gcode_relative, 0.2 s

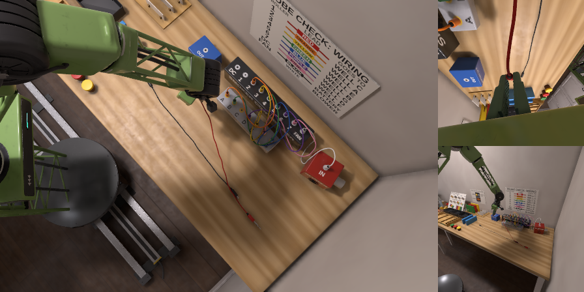R 747 147 165, -24 23 -94, -69 -73 0, 11. Camera 826 -223 1188, -1 17 -99, 99 -14 -3

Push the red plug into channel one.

G91 G1 X45.9 Y13.3 Z22.8 A-8.6 B-9.2 C7.4 S0.0
